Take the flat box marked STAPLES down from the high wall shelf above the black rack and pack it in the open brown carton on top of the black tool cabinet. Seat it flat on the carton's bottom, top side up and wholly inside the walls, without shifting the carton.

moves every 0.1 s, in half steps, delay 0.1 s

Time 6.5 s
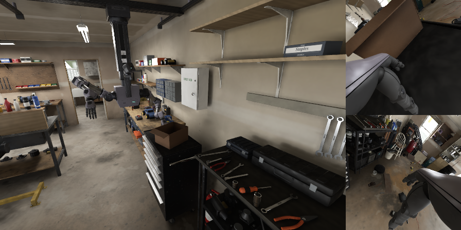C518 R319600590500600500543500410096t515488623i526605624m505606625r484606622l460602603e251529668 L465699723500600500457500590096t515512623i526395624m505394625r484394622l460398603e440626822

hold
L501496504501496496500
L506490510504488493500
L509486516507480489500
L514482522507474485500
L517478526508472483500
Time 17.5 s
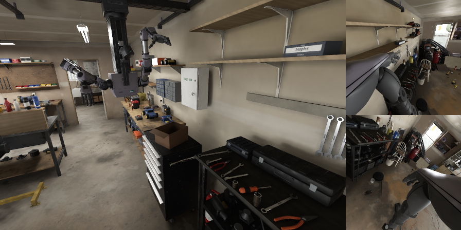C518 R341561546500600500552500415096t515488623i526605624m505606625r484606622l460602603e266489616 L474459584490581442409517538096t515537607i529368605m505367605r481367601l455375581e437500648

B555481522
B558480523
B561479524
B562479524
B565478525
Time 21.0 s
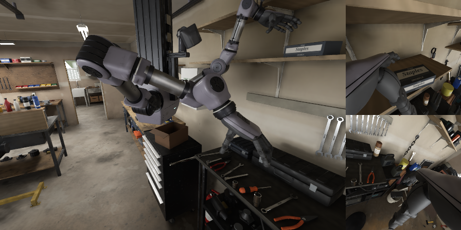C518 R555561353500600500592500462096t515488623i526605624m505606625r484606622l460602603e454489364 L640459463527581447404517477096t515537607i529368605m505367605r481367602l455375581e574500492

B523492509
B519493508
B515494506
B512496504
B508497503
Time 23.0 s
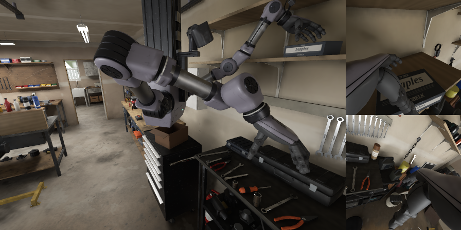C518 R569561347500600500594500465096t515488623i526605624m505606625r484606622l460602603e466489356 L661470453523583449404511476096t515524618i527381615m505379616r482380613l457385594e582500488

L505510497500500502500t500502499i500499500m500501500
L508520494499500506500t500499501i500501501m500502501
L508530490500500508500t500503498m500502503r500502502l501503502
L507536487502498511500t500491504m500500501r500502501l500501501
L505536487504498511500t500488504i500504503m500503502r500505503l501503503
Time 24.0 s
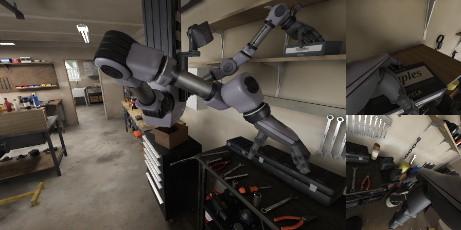C518 R570561347500600500594500465096t515488623i526605624m505606625r484606622l460602603e466489356 L663478451515586451403502474096t516516622i526394624m505391624r484392621l458386595e582500487

Li500502501m500505501r500505500
Li500504500r500505500
Lt499500499i499506500m500505500r500505500l500501501
Li500501500m500504500r500505500
Lt499501500m500504500r501505500l500501500
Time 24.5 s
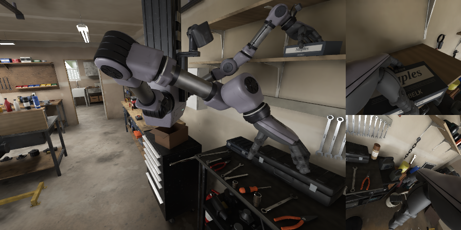C518 R569561347500600500594500465096t515488623i526605624m505606625r484606622l460602603e466489356 L663479451515586452404502474096t516515621i525400625m505398625r484400622l457385594e582500487

Lt500502499m500505500r500501500
Lt500502499i500499500
Lt500493502i500505501m500501500r500502500
Li500506501l500501501
hold
Lt500494502m500503500r500503501
Lt500494502i500504501m500504500
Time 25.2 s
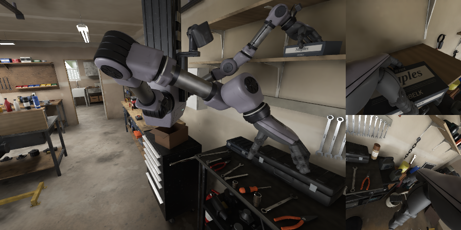C518 R569561347500600500594500465096t515488623i526605624m505606625r484606622l460602603e466489356 L663479451515586452404502474096t515514622i525401625m505401625r485402621l457385594e582500487

Lt500493502i500506501
Lt500492502
Lt500490502i500506501m500505500
Li500507501
Lt499490502i500508501m500506500
Lt499489502i499509502l500502502
hold
Lt499487502i499510502m500507500r500504501
hold
Lt499486503i499512502m500508501l500503502
L502506498
L502504498
L500502498
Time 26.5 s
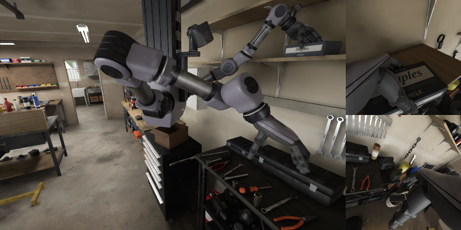C518 R569561347500600500594500465096t515488623i526605624m505606625r484606622l460602603e466489356 L663479451515586451404501473095t515512622i525401626m505402626r485402622l458387595e582500487

L500500498t500485503m500507500l500501501
L498496498
L497494497
L495490497
L496490499
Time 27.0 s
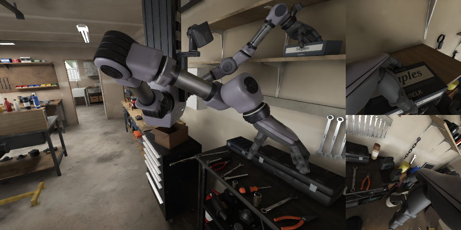C518 R569561347500600500594500465096t515488623i526605624m505606625r484606622l460602603e466489356 L662478450514586450404500473095t515512622i525401626m505402626r485402622l458388595e581499487

hold
hold
hold
L500494500
L500492500
L500490502
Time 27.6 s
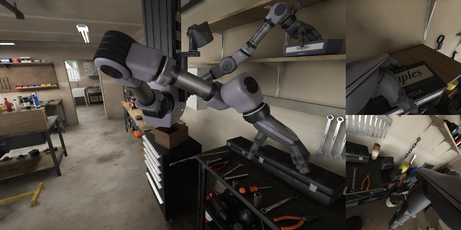C518 R569561347500600500594500465096t515488623i526605624m505606625r484606622l460602603e466489356 L662477450514585450404500473096t515512623i525401626m505401626r485402622l458388596e580496488

L500488502
L500488500t500487502i499513502m500509500l499501500
L500490500i499513502l499500500
Li499513502l499500500
L500496502i499514502l499500500
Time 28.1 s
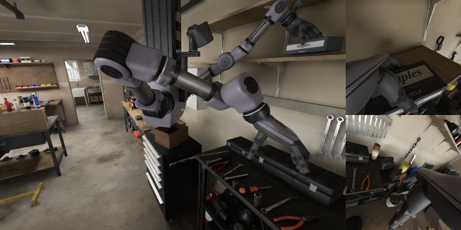C518 R569561347500600500594500465096t515488623i526605624m505606625r484606622l460602603e466489356 L662475450514586450404500473095t515511623i525400625m505401626r485402622l458388596e577492489

Li499514502l499500500
Li499514502l499500500
L497496497t499488502i499514502l498500500
L484490490498508498500i499514502l498500500
L469482483497516495500i499514502l499501500
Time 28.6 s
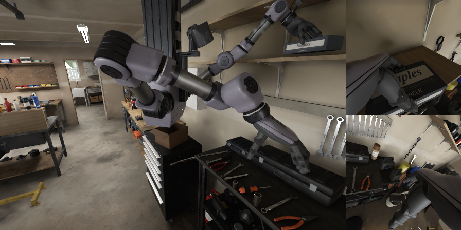C518 R569561347500600500594500465096t515488623i526605624m505606625r484606622l460602603e466489356 L661474449514585450404500473095t516511623i525400625m505401626r485402622l458386595e577491489

L460478479495522493500t499488502i500514502l499501501
L451474473494528492500i500514502l499501500
L447474472490532490500i500514502l498500500
L445474471486534489500t499489502i500514502l499501501
L447476472484534488500i500514502l498501500
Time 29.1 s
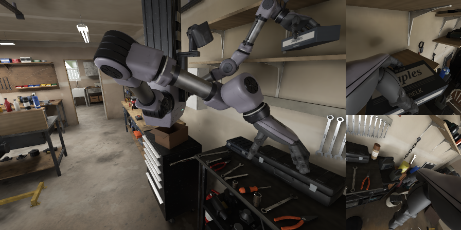C518 R569561347500600500594500465096t515488623i526605624m505606625r484606622l460602603e466489356 L649468443508581442400508497096t516511623i525400625m505401626r485402622l458387595e581500485

L447478472484532488500t498488502i500514502l499501500
L448484474484532488500i500514502l498501500
L446488476484534488500
L447498480484532488500
L447506482482532488500
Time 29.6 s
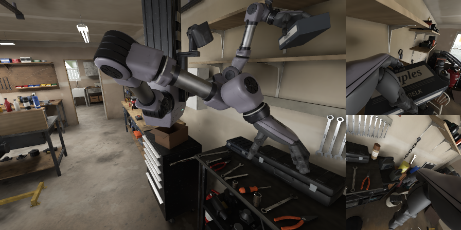C518 R569561347500600500594500465096t515488623i526605624m505606625r484606622l460602603e466489356 L633463435497570429406523527096t515512623i525401625m505401626r485401622l458387595e586513483

L446522486480532487500
L444538492480530487500
L446564502480526487500
L449584515480524489500
L459594528483518494500
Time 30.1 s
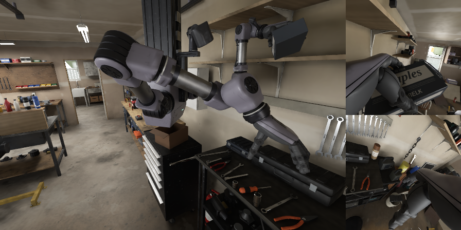C518 R569561347500600500594500465096t515488623i526605624m505606625r484606622l460602603e466489356 L617476434486557419419540543096t515512623i525401625m505401626r485401622l458387595e589539480

L469598536486510497500
L480600543490504498500t501488502i500514502
L489600547494498501500
L499600551497494503500
L504598554501492504500
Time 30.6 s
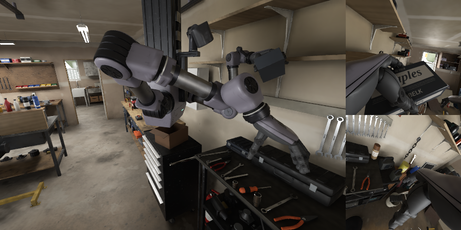C518 R569561347500600500594500465096t515488623i526605624m505606625r484606622l460602603e466489356 L612500444485550415421546541095t515511623i525401625m505401626r485401622l458387595e586565483

L510592554507490506500
L518590555511488507500
L524588557515486507500
L528586558517484508500
L530582560519484508500
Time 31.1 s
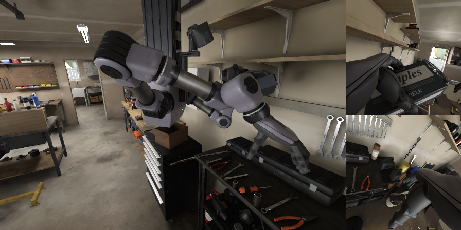C518 R569561347500600500594500465096t515488623i526605624m505606625r484606622l460602603e466489356 L616525459492556418414538535095t516511623i525401625m505401626r485401622l458387595e584587500

L532580560519484508500
L535578565520482511500
L535572565520482513500
L536572570520482513500t499488502i500515502
L536570570518482510500
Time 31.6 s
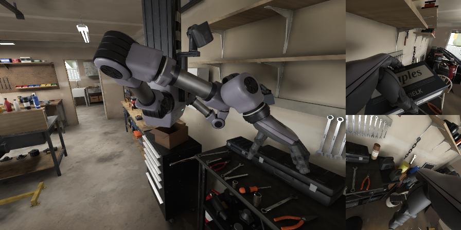C518 R569561347500600500594500465096t515488623i526605624m505606625r484606622l460602603e466489356 L625547476498570428406524526095t516511623i525401625m505401626r485401622l458387595e582598526

L537570572518480510500
L535568573516480512500
L532568575514478511500
L530568576512478509500
L528568574510480508500
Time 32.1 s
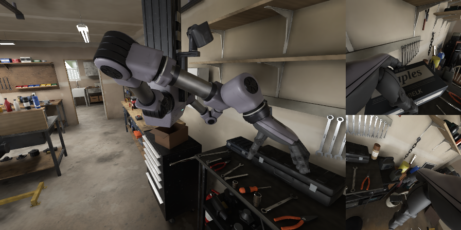C518 R569561347500600500594500465096t515488623i526605624m505606625r484606622l460602603e466489356 L636568498503580440401511509095t515511623i525401625m505401626r485401622l458387595e572600559

L530570576510480508500
L528570578509478506500
L526570578507478506500
L523570579507480504500
L522568577507480504500
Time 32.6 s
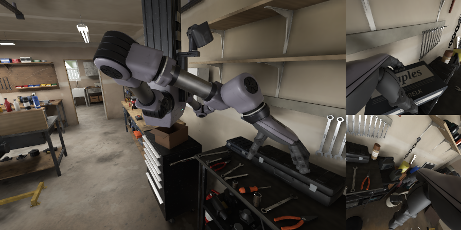C518 R569561347500600500594500465096t515488623i526605624m505606625r484606622l460602603e466489356 L643588520509585448401504490095t515511623i525401625m505401626r485401622l458387595e558592586

L518564574505482503500
L517560571505484503500
L515548563505486503500
L510536547504490501500
L506520530504494501500
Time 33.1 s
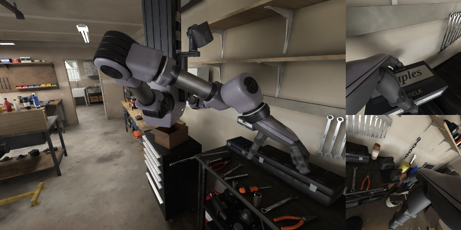C518 R569561347500600500594500465096t515488623i526605624m505606625r484606622l460602603e466489356 L648603537513587453403502477095t515511623i525401625m505401626r485401622l458387595e549579600

hold
hold
L500498500
hold
B498501505
B493503515
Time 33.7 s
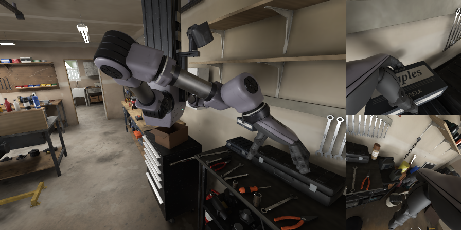C518 R569561347500600500594500465096t515488623i526605624m505606625r484606622l460602603e466489356 L648604538513588454403502476095t515511623i525401625m505401626r485401622l458387595e549578600

B488505526
B484506536
B480507545
B477509554
B473510562
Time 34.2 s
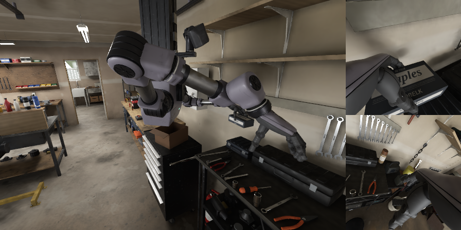C518 R577561361500600500597500475096t515488623i526605624m505606625r484606622l460602603e474489359 L635604559518588456406502466095t515511623i525401625m505401626r485401622l458387595e530578611

B470511567
B467512574
B466512576
B465512578
Li499514502m500509501r500503500 B464512581
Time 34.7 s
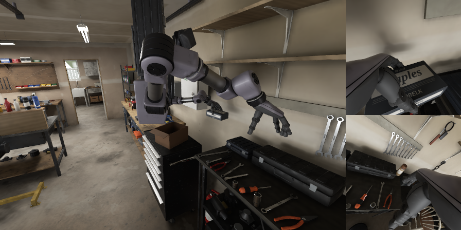C518 R591561398500600500600500501096t515488623i526605624m505606625r484606622l460602603e492489370 L596604605529588462418502443095t515511623i525401625m505401626r485401622l458387595e482578627

B465512580
B466511577
B468511573
B470511569
B473510562
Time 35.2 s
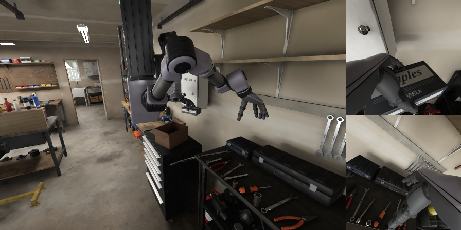C518 R594561443500600500595500530096t515488623i526605624m505606625r484606622l460602603e508489387 L539604642539588472438502422095t515511623i525401625m505401626r485401622l458387595e423578630

B475509556
B479508547
B484506537
B488505527
B493503516
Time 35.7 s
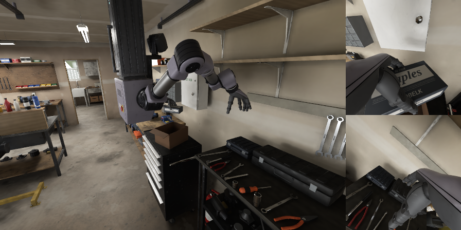C518 R589561474500600500587500549096t515488623i526605624m505606625r484606622l460602603e516489402 L494604657544588480455502411095t515511623i525401625m505401626r485401622l458387595e381578622

hold
hold
hold
hold
L502502502
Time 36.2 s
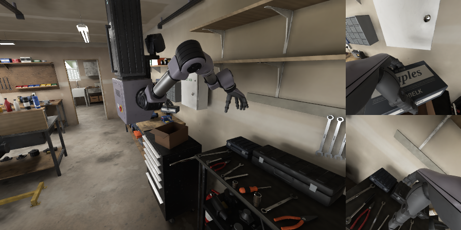C518 R588561476500600500587500550096t515488623i526605624m505606625r484606622l460602603e516489402 L490604658544588481457502410095t515511623i525401625m505401626r485401622l458387595e380578621

L512518511
L524538520500498500500t501488502i499514502r500505501
L534560522
L532576522500498498500
L525592518
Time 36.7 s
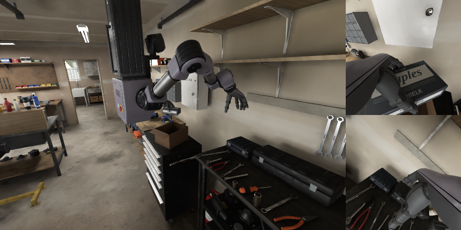C518 R588561476500600500587500550096t515488623i526605624m505606625r484606622l460602603e516489402 L495612662544588481458502409095t516511623i525401625m505401626r485402622l458387595e391596614

L519602515502496500500
L512598509
L507598504
L502590502
L500584502
